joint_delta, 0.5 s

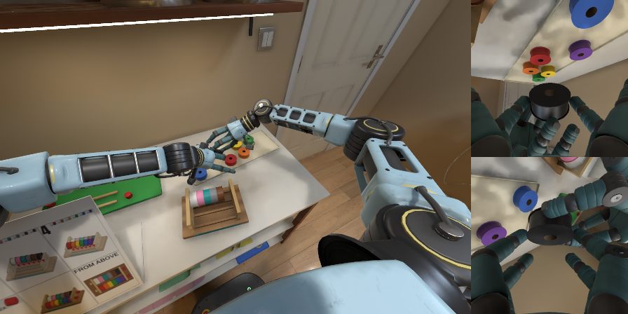R joints 76 55 -85 83 -44 53 76, 563 -150 942, 17 81 -56, -41 57 71, 54, tips 18 -34 131, 19 37 131, -19 30 131, -19 -30 131. L joints 99 11 -113 95 -125 37 147, 530 -126 920, 50 -51 -70, 76 64 7, 112, tips 19 92 116, 19 -95 112, -19 -35 132, -19 36 131. Torso joints 663. Base. Camera 127 -35 1362, 61 -28 -74, -41 -91 0

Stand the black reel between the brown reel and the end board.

R500500500500500500500517t500492500i500509500m500511500r500489500 Lt500500500i500500500m500507499r500493499 B500500500
